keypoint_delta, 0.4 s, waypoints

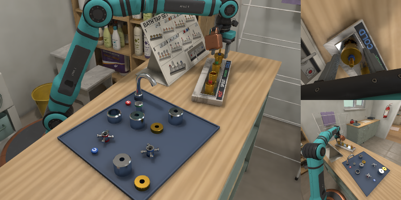R 327 571 1192, 0 100 0, 78 0 -62, 57. Base. Camera 652, -1 58 82, 100 1 0

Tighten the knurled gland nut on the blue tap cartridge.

R499500501489499479512499520 B500500500
